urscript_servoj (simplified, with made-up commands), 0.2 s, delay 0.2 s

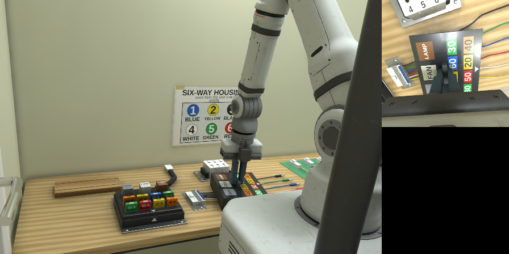R joints -3 32 137 0 11 15, 414 19 59, 0 0 -100, -20 -98 0, 9. Torso joints 548. Base. Camera -356 488 488, 89 -36 -30, -35 -93 7
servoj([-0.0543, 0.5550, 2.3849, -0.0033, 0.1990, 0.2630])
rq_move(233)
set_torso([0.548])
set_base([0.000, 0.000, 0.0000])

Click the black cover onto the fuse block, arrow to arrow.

servoj([-0.0587, 0.4850, 2.3895, -0.0023, 0.2645, 0.2837])
rq_move(255)
set_base([0.000, 0.000, -0.0001])
